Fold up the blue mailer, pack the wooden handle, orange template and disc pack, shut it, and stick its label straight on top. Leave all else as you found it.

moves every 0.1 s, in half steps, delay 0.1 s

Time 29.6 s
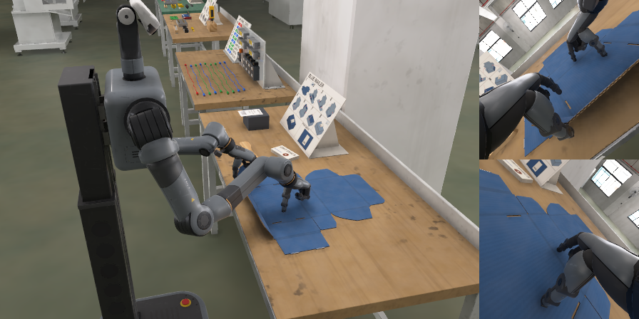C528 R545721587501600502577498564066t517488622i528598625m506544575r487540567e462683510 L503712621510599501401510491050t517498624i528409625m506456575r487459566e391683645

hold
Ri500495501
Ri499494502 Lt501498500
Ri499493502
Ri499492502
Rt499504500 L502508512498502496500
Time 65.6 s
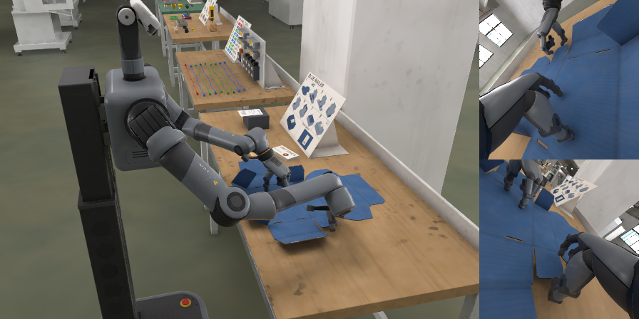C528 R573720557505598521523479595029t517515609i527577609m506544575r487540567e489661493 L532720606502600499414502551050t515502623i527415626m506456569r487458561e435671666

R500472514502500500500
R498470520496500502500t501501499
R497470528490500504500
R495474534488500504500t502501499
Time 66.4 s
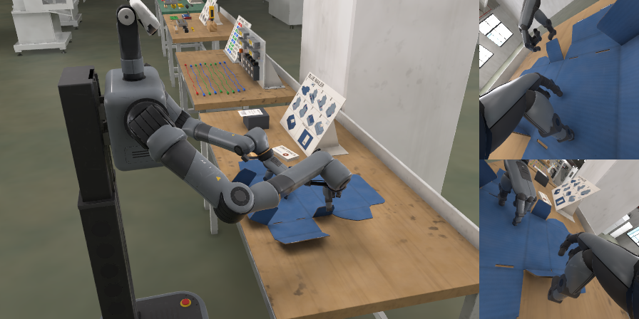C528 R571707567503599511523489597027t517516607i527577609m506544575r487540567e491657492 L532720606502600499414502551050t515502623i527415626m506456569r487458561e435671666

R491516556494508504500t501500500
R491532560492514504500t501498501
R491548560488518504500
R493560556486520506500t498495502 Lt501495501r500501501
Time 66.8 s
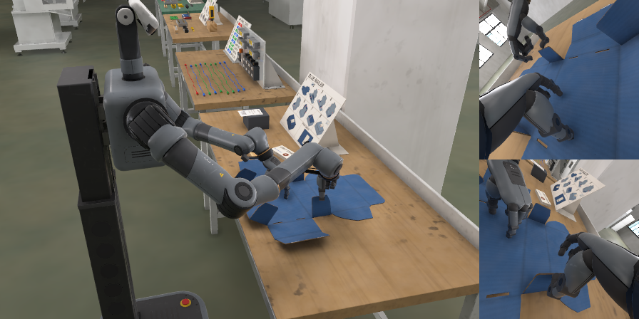C528 R568707580501600505530495595023t520521606i527577609m506544575r487540567e494657498 L532720606502600499414502551050t515501623i527414626m506456569r487458561e435671666

R499554550490520504500t498496501 Lt501496501i500498500m500500501
R499548540492518502500t499497500
R497546528496514500500t499498500 Lt501492501i500499500
R500542520498510500500 Lt502491501i500501500m500500499r500499499
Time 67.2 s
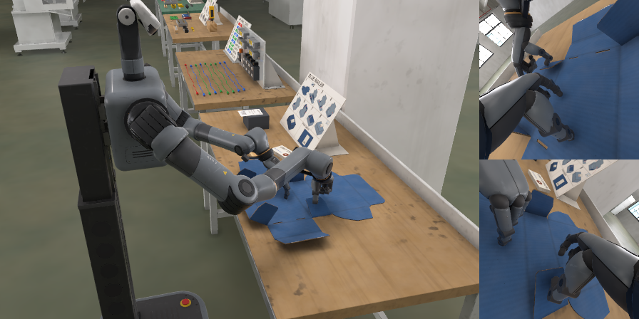C528 R566719588498600497542503590029t517514608i527577609m506544575r487540567e494661508 L532720606502600499414502551050t515502624i527415626m506456569r487459562e435671666

R502532512500506500500t499500500 Lt502490501i500502500m500500497r500499498
R504518504 Lr500500497
R502514502t500501500 Lm500500497r500499497
Rt500501500 Lt502491501i500501500
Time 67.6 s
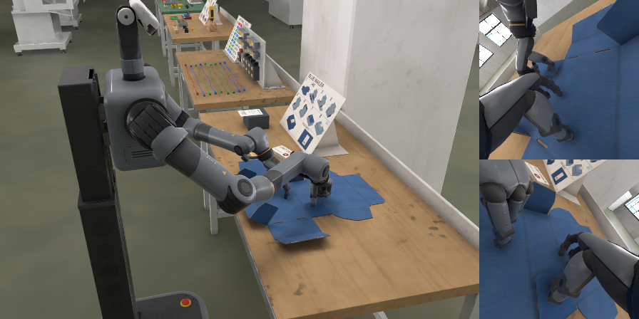C528 R566723590499600497546503589030t517514608i527577609m506544575r487540567e493662511 L532720606502600499414502551050t515501623i527414625m506456567r487459559e435671666

Rt500501500
Rt500502500 Lt502492501
R504508498 L500522502r500500501
R506478484506494498500 L502504502t502497501i501496501m500500502r500501502
R511444464510488496500 L504488498500502500500t501505500i501487500m500500506r500502506
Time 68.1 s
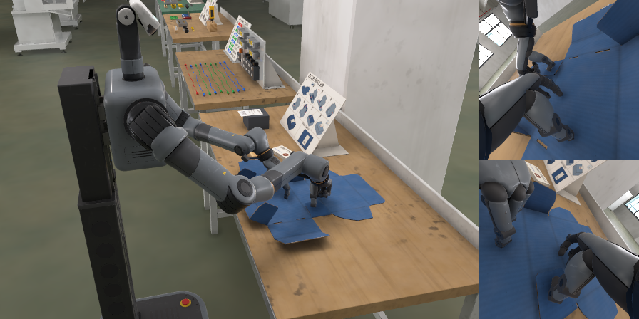C528 R566722590499600497545503589028t517516608i527577609m506544575r487540567e493662510 L532720606501600499414502551050t515501624i527414625m506456565r487458558e435671666

R513434448510482492500t501501500 L504484486500512498500t501512498i501484499m500500506r500502507
R511444446508476492500t501500500 L501486474498524498500t500513498i501485498m500500506r500501506
R509464454504470492500 L497494472500530498500m500500505r500500504
R511480462500468490500 L499496474500532500500
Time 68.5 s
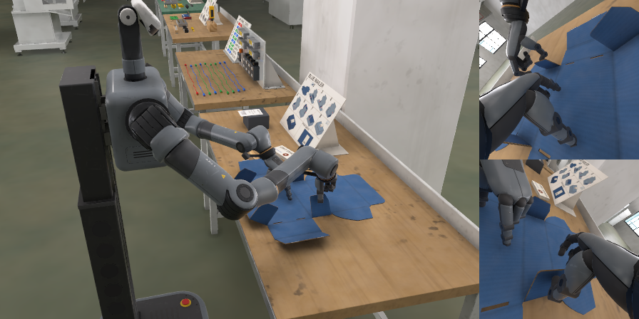C528 R569710580504600504531495595028t518516608i527577609m506544575r487540567e493660500 L533717603502600499421502561069t516512622i529396624m506456573r487460565e437670667

R513492466496468490500 L501498476500532500500
R511494466496468490500t500503500i500497500 L501498476498530500500
R509496468496468490500t500505500i500495500 L499508476498526500500
R507504474496470492500t500501500i500499500 L498516482500522500500
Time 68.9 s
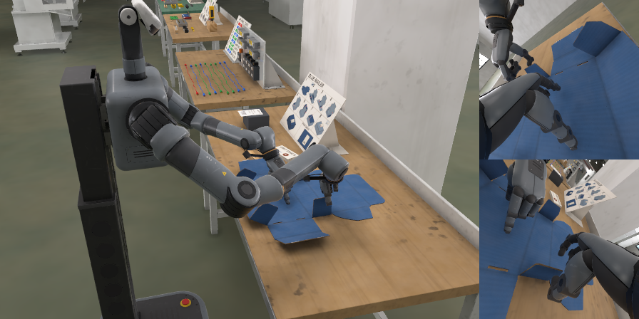C528 R571708572511599504507495600026t518517608i527576609m506544575r487540567e494655496 L533717597502600498437502578071t516513621i529396624m506456575r487460567e443666667

R504520488496482496500t500505499i500496499m500500499r500500499 L498526488500514500500
R502530500t499500500i500498500m500500501r500500501 L500530494
R498524504t500501499i500497499m500501500r500500499 L500522498
Rt500506499i499492498m500500498r500500498
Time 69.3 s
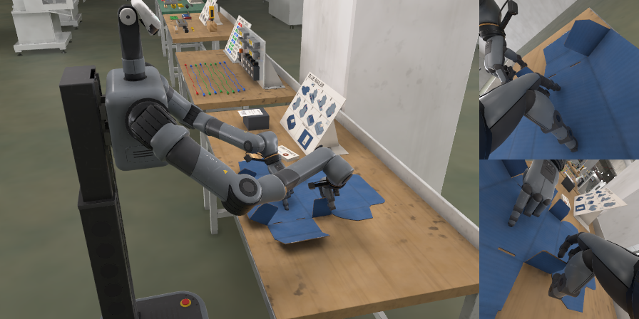C528 R572712570514599503495497600020t517521608i526572608m506544574r487540567e496654498 L533721594502600498444503583073t516516621i529397625m506456575r487460567e446665666

Rt501511497i499489496m500500497r500500497 Lt501496502i500497499
Rt500499500i500502501m500500501r500500501
Lt501495502i500496499
Rm500500503 L498518504
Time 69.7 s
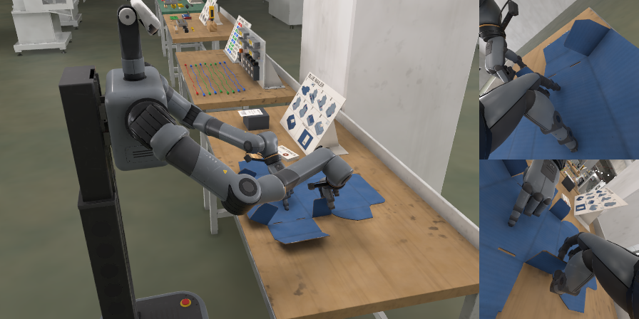C528 R572712570514599503495497600013t518525606i526566607m506544572r487540565e496655498 L533721594502600498444502583073t516516621i529396624m506456575r487460567e446665665

Rm500500503 L498522502t501494502i500496499
Rm500500503 L498528502
Rm500500503 Lt502493502
L498528504
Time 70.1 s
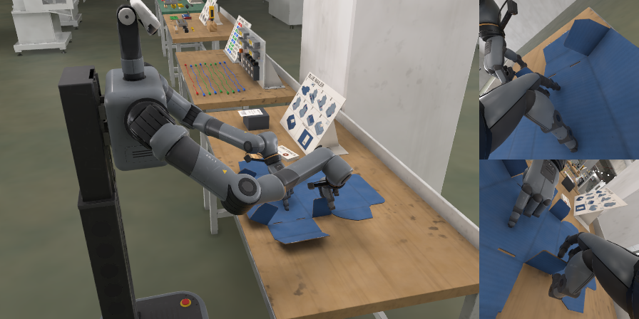C528 R572712570514599503495497600021t517521607i526571609m506544575r487540567e496655498 L533721594502600499444502583073t516516620i529396624m506456575r487460567e447665665

Lt502492503
Lt502492503
R502508498m500500501 Lt501493502i500496499
Lt501496501
Lt501498501
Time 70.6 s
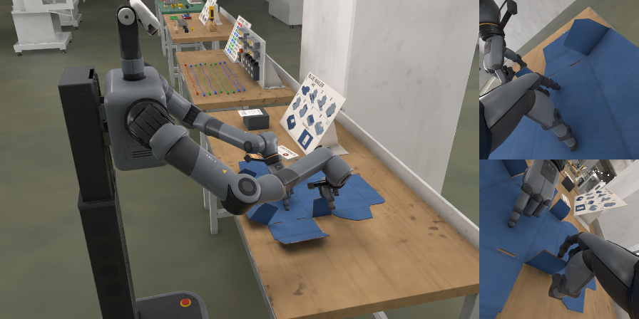C528 R572712570514599503495497600021t517521607i526571609m506544576r487540567e496655498 L533721595502600499444502583072t517514620i529395624m506456575r487460567e447665665

Lt500501500
Rt500504500i500495500m500500499 L498528502500498502500t500503499
hold
hold
Rt500503500i500495500
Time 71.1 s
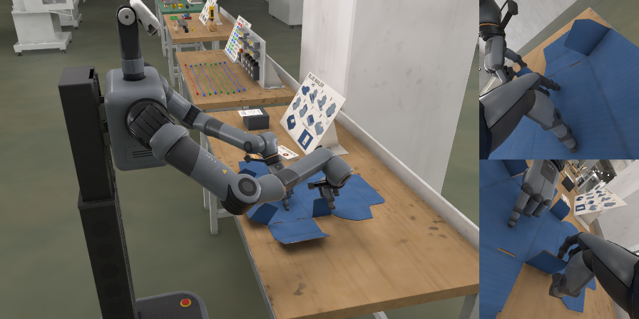C528 R572712570514599503495497600016t518523607i526568609m506544574r487540567e496655498 L533721594502600498444503583074t517516619i529396624m506456575r487460567e447665665

Ri500495500m500500501 Li501494498
Rt500502500i500495500 Lt501502500
Rt500503500i500495500
Rt500503500i500495500 Lt501501500
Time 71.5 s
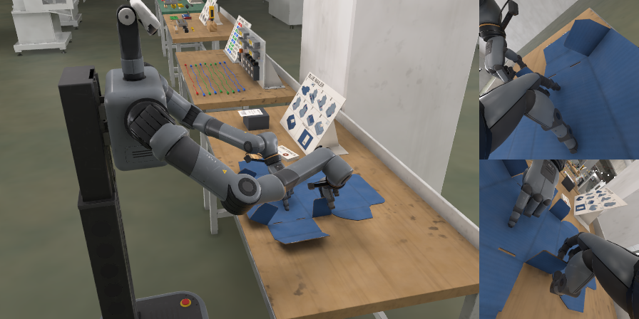C528 R572712570514599503495497600011t518526607i525562609m506544574r487540567e496655498 L533721594502600498444503583074t516517619i529396624m506456575r487460567e447666665

Rt500504500i500495500 L496526506t501499500
Rt500504500i500495500
Ri500495500
R500506502t500503500i500495500
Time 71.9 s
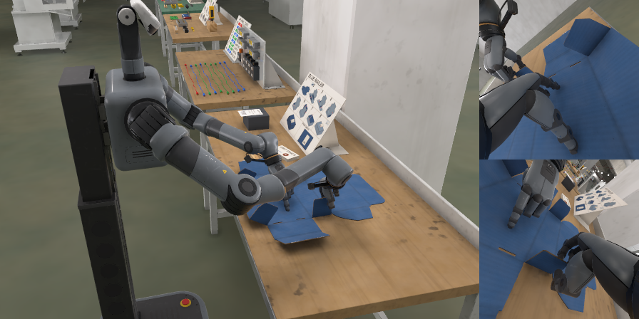C528 R572712570514599503495497600004t518530607i525557609m506544574r487540567e496655498 L533721594502600498444503583076t516517619i529393623m506456575r487460567e447665665

R500506500t500504500i500501500 Li500498499
Rt499504500
Rt499505500 Li500499499
Rt500504500
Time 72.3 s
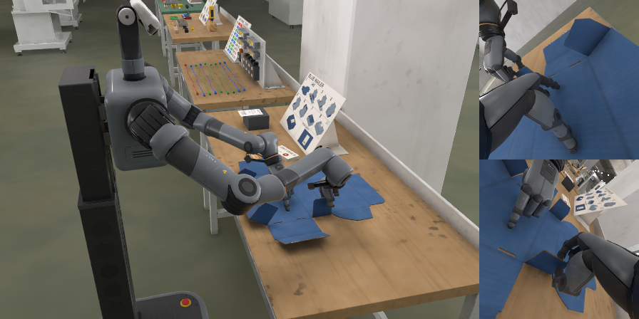C528 R572712570514599503495497600000t517534607i525556609m506544574r487540567e496655498 L533722594502600498444503583076t516517619i529393623m506456575r487460567e447666665

Rt500504500 Li500500499
Rt500504500 Li500502501
Rt500504500 Li500505502
Rt500499500i500499500 Li499507503
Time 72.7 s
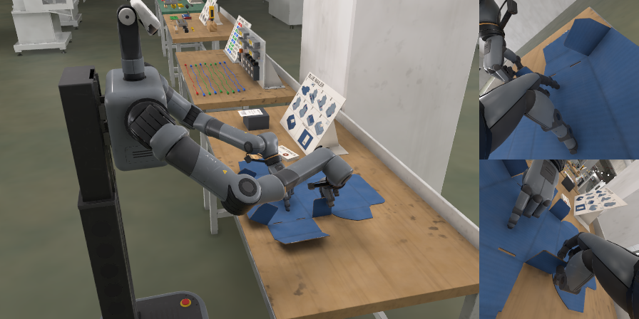C528 R572712570514599503495497600000t517539608i525556609m506544574r487540567e496655498 L533722594502600498444502583076t516517619i529393622m506456575r487460567e447666665

Rt502507495i500491495m500500499r500500498 Li499509503
Rt503515490i499484489m500500497r500500497 Li499511503
Rt504520487i498481486 Li499512503
R502504500500500500500t504519488m500500497r500500497 Li499513503
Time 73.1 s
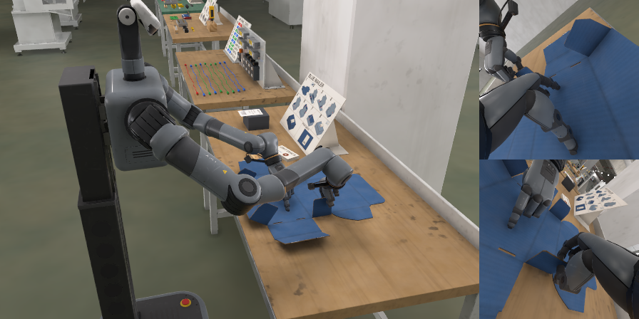C528 R572712570514599503495497600000t517540606i525554608m506544573r487540565e496655498 L533721594502600498444503583076t516518618i529395623m506456575r487460567e447666665

Rm500500497r500500497 Li499514503
Rt504519488m500500497 Li498515504
Rm500500497r500500497
Rm500500497
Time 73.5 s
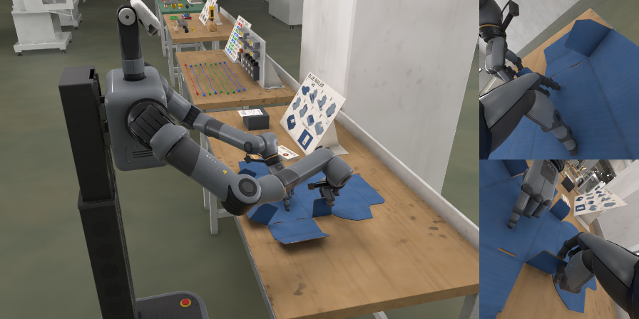C528 R572712570514599504495497600000t517541606i525554608m506544569r487540561e496655498 L533721593503600497444504583076t516519618i529396624m506456575r487460567e447666665

hold
Rm500500497r500501498
hold
R498502498
R490496498500500498500m500501498r500501498
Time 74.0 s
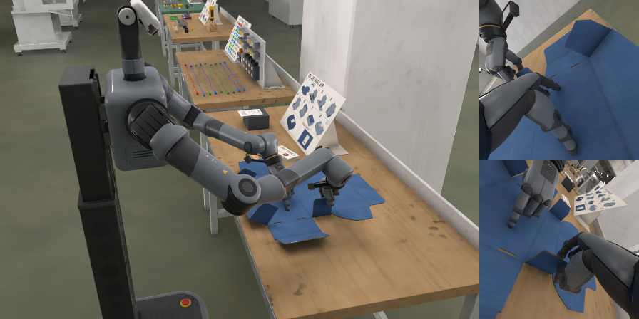C528 R572712570514599504495497600000t517541607i525555608m506545565r487541558e496655498 L533721593503600497444504583076t516519618i529397624m506456575r487460567e446666665

R480490498500500496500e487500470
R470486493500500496500
R464486491500500496500
R460488489502500494500
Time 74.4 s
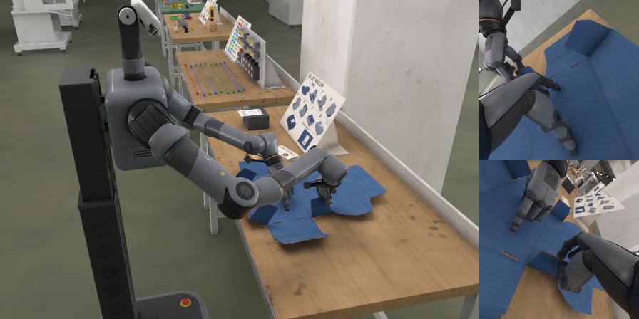C528 R568710570516599504495496600000t516542606i525555609m506545563r486542556e493655493 L533721593503600497444504583076t516519618i529397625m506456575r487460567e446666665

R456490489502500492500
R452496489500500494500i498480484r500501500
R450504489500498494500
R450512489502498494500
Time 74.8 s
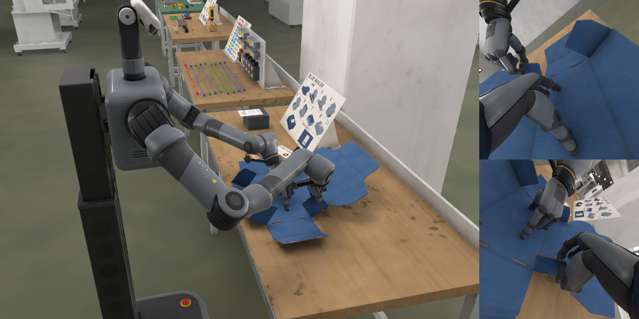C528 R560707567523597506496495600000t515542606i525555609m506545563r486542556e486657484 L533721593503600496444505583076t516520617i529398625m506456575r487460567e446666665

R452518489502500494500
R454526489500500494500
R460530491500498496500
R470530493500498498500
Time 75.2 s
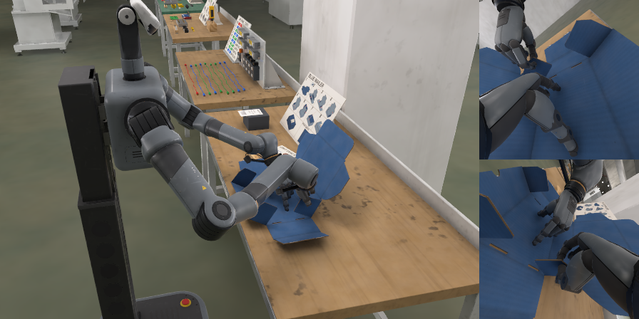C528 R551708565529595508495493600000t515542606i525555609m506545563r486543556e478659476 L533721593503600496444505583076t516520617i529398625m506456575r487460567e446666665

R482526496500500496500
R488524498500500490500
R488524498502500482500
R490528498504500480500t507517490
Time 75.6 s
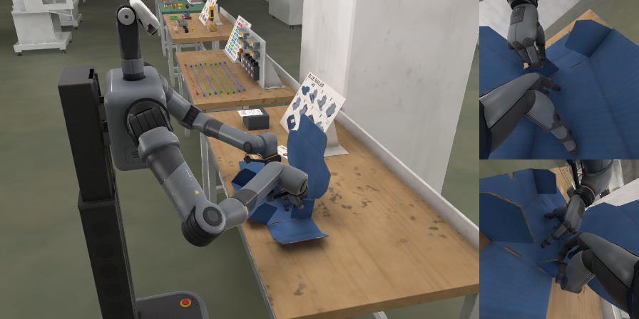C528 R546711564534593509495492600000t515542606i525555609m506545563r486543556e472660473 L533721593503600496444505583076t516520617i529398625m506456575r487460567e446666665

R492528500504498482500
R498522500500500490500
R502518500498500498500
hold
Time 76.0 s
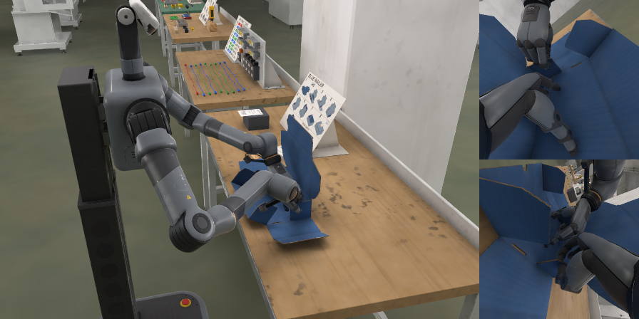C528 R544713564547587513493489599000t515542606i525555609m506545563r486543556e465663471 L533721593503600497444505583076t516519617i529398625m506456575r487460567e446666665

Lt502498501
hold
hold
hold
Lt503498502
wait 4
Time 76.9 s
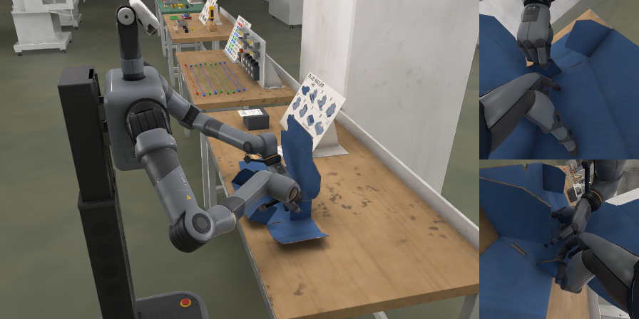C528 R544713564547587513493489599000t515542606i525555609m506545563r486543556e465663471 L533721593503600497444504583077t516520618i529398625m506456575r487460567e446666665

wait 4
Ri499480483
hold
L498526510
L500510506
L502488502
L504456500
L504422502t500497502i500504500
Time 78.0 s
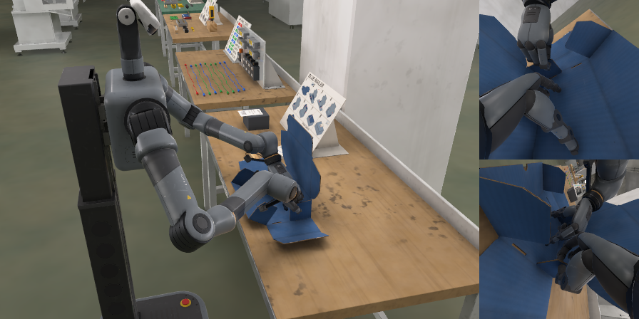C528 R544713564547587513493489599000t515541605i525555608m506545563r486543556e465663471 L533720594502600498444503583071t518518619i528405627m506456575r487460567e447665665

L502406506t499496503i501490498
L498406510t498496502i501486497
Rt508518491 L494416522498504500500i501488497
L485432534492508498500
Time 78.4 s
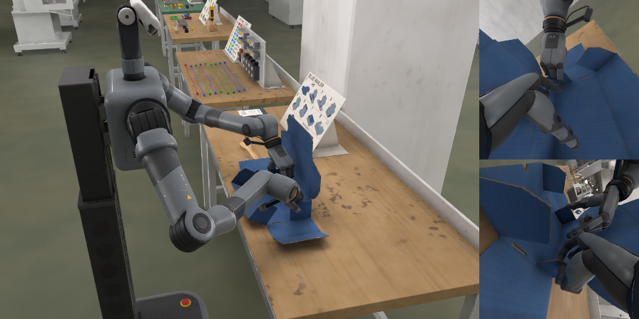C528 R544713564547587513493489599000t515541605i525555608m506545563r486543556e465663471 L532701595502600498443503582069t518514622i528401626m506456575r487460567e449660670

L475448553486514494500i500497499
L466462573482520492500
L462472583478522492500
L462476583478522492500
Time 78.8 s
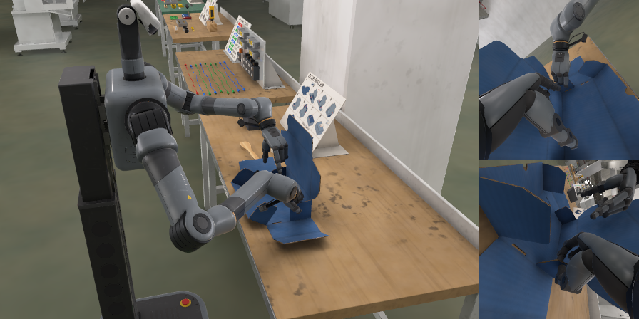C528 R544713564547587513493489599000t515541606i525554608m506545563r486543556e465663471 L527688605507599489452513587070t517513622i529396624m506456575r487460567e440655680

L475486555486516494500
L492496522
hold
hold
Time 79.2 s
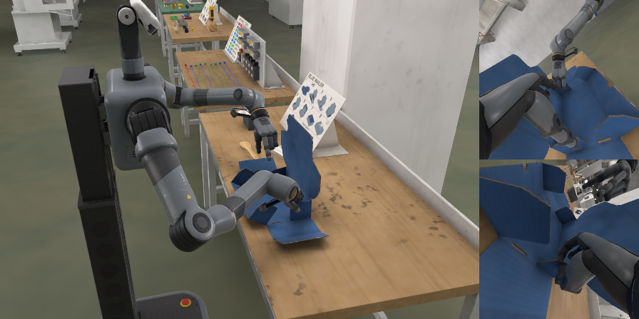C528 R544713564547587513493490599000t515541606i525554608m506545563r486543556e465663471 L521684617510597478463524590071t517513622i529395624m506456575r487460567e429652686

hold
hold
L504506502
hold
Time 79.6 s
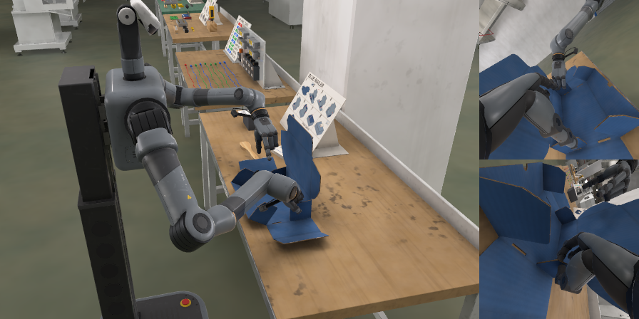C528 R544713564547587513493490599000t515541606i525554608m506545563r486543556e465663471 L521684617510597478463524590071t517513622i529395624m506456575r487460567e430652686

hold
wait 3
Lt501500500
Lt514491503i501492496m500500508r500501502
Lt543464500i502481490m500486534r500500518
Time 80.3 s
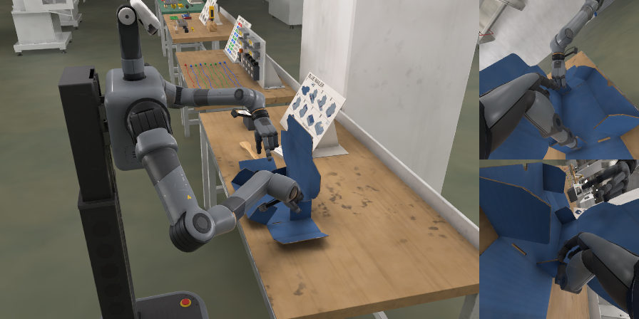C528 R544713564547587513493489599000t515541606i525554608m506545563r486543556e465663471 L521685617509597478463524590071t517513622i529394624m506456575r487460567e430652686

Ri499479483 Lt556431483i504468478m500442549r498471548
Lt541414464i504468475m500400523r494420544
Lt515435467m500403488r491395506
Lt498465480r492419478
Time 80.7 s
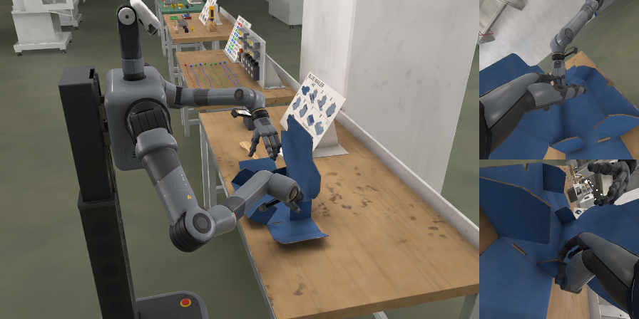C528 R544713564547587513493489599000t515541606i525554608m506545563r486543556e465663471 L521685617509597478463524590050t580439601i532364604m506381624r484411622e430652686

Lt493486493i501493491m500481483r497467478
Lt497493496m500493493r499491490
Lt497495497
Lt498497498
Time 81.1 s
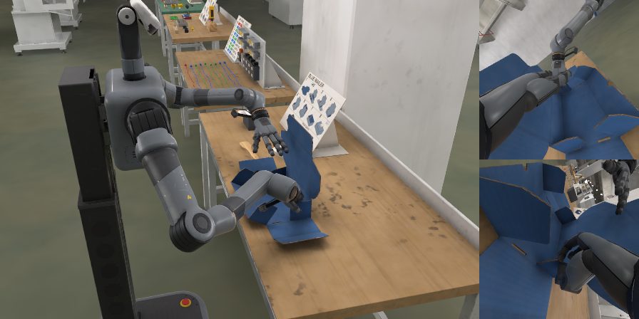C528 R544713564547587513493489599000t515541606i525554608m506545563r486543556e465663471 L521685617510597478463524590048t573415587i533357597m506344598r478354595e430652686

L496508500496500502500
L474530503484502508500
L454552507472504513500
L444562509468506517500
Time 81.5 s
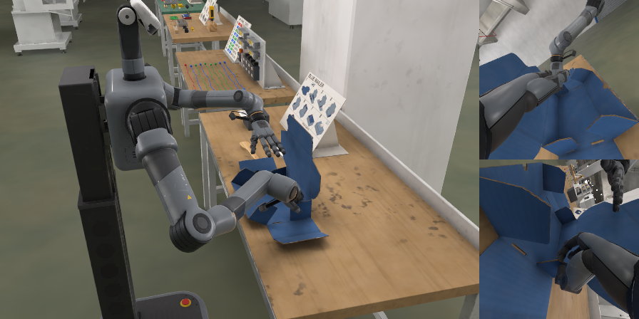C528 R544713564547587513493489599000t515541606i525554608m506545563r486543556e465663471 L516689617506595470463530588046t571413586i533357597m506343597r478352593e427653686

Rt509518491i499479482 L444562507468506519500
L444564507466506519500
L450566505468504517500
L462576503478504514500
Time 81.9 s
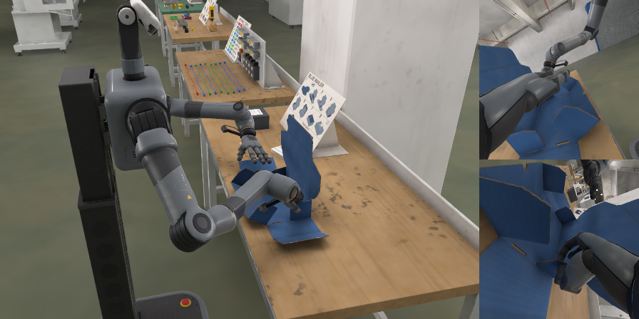C528 R544713564547587513493489599000t516541606i525554608m506545563r486543556e465663471 L503702618492585447461546580046t571413586i533357597m506343597r478352593e416660683

L476580501488502508500
L490548502494500504500
L498516500
hold
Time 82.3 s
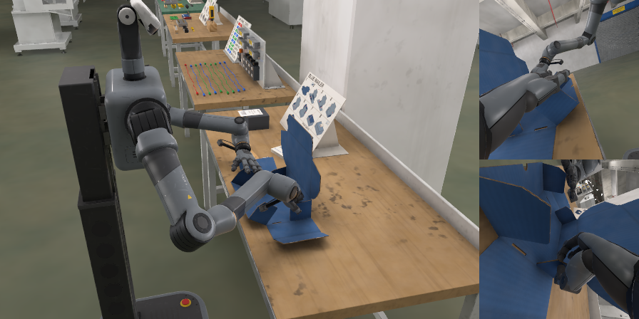C528 R544713564547588513493490599000t516540606i525554608m506545563r486543556e465663471 L498714618488579439460552575046t571413586i533357597m506343597r478352593e413666677

hold
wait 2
L504500500
hold
hold
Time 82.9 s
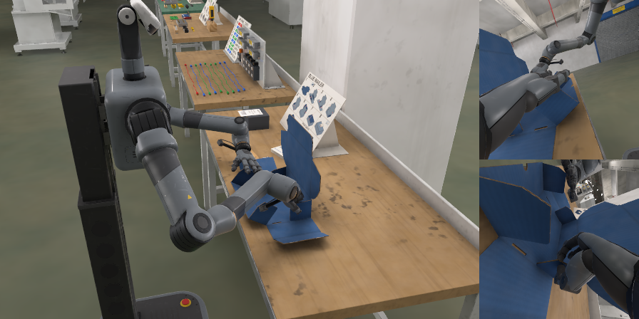C528 R544713564547587513493490599000t516540606i525554608m506545563r486543556e465663471 L498714618488579440460551576046t571413586i533357597m506343597r478352593e413666677

hold
L504510500500502500500
L504520500
L504528500
L504530500
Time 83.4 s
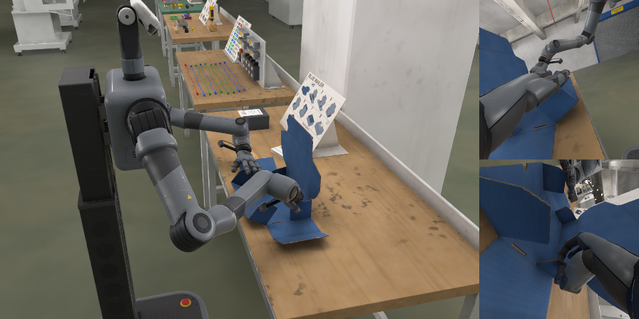C528 R544713564547588513493490599000t516540606i525554608m506545563r486543556e465663471 L498716618487579440461551576046t571413586i533357597m506343597r478352593e414667677

L504524502i500497495
L510514502
L526504507i500497495
L540494511i500497495
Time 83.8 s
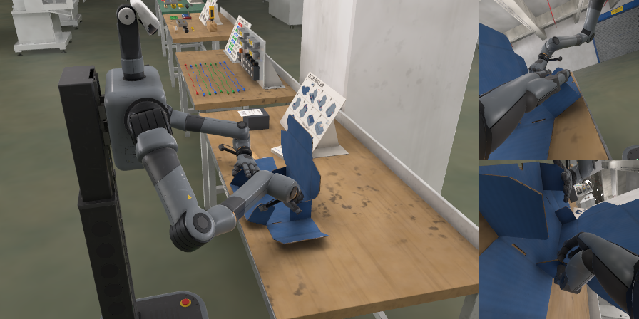C528 R544713564547587513493490599000t516540606i525554608m506545563r486543556e465663471 L499719618487579440461552576048t572414586i534355594m506343597r478352593e416668675

L546494513502500502500t498499500
L546496513t497499500i500498496
L548500511i500499498
L550504511t498500501i500499499
